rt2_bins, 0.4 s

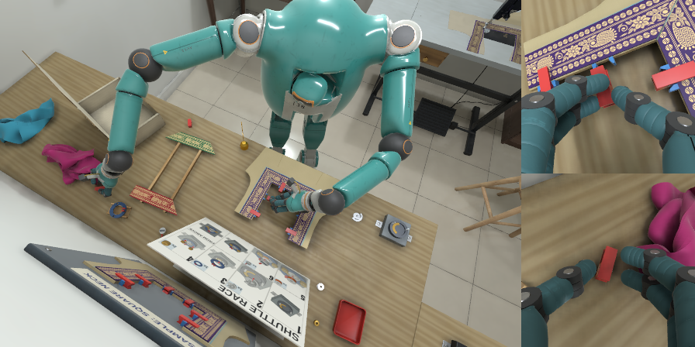R 467 -760 44, 12 -68 -72, -83 -47 31, 21, tips 0 -19 145, 12 19 146, -12 19 146. L 478 -106 55, -23 -61 -76, -70 65 -31, 5, tips 0 12 145, 12 -7 146, -12 -14 147. Base. Camera 742 -144 858, -41 -3 -91, -7 100 0

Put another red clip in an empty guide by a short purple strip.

0 127 125 113 128 128 128 212 128 127 128 128 127 128 128 128 128 128 128 128 128 128 128 255 128 128 128 128 128 128 128 128 128 128 128 128
